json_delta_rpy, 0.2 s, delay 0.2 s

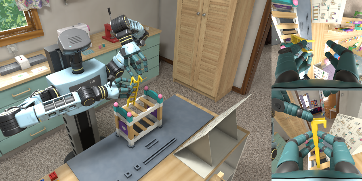R 408 94 369, 17 97 -14, 95 -20 -24, 5, tips 18 -14 130, 19 7 129, -19 10 130, -19 -12 130. L 435 122 449, 50 0 -87, 87 0 50, 49, tips 18 33 131, 19 -32 131, -19 -33 131, -19 33 131. Base. Camera 1071 -427 923, -63 53 -57, 66 75 -4

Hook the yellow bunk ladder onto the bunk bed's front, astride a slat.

{"right": {"grip": 0.00}, "left": {"position": {"x": -0.2, "y": -1.4, "z": 0.4}, "rotation": {"roll": 0.0, "pitch": 0.7, "yaw": 0.5}}}
